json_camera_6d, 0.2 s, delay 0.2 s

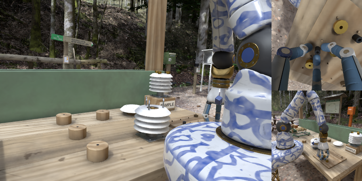R 305 134 742, -3 99 16, -58 -15 80, 22, tips 0 -19 146, 17 10 147, -16 9 147. Camera 266, 4 -99 -16
{"arm": {"position": [0.305, 0.134, 0.742], "rotation": [-0.815, 0.063, -0.575, -0.578, -0.148, 0.803], "gripper": 0.022, "thumb": [0.000, -0.019, 0.146], "index": [0.017, 0.010, 0.147], "middle": [-0.016, 0.009, 0.147]}}

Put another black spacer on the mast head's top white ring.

{"arm": {"position": [0.305, 0.133, 0.742], "rotation": [-0.815, 0.064, -0.576, -0.578, -0.149, 0.802], "gripper": 0.009, "thumb": [0.000, -0.013, 0.147], "index": [0.010, 0.005, 0.147], "middle": [-0.010, 0.006, 0.147]}}
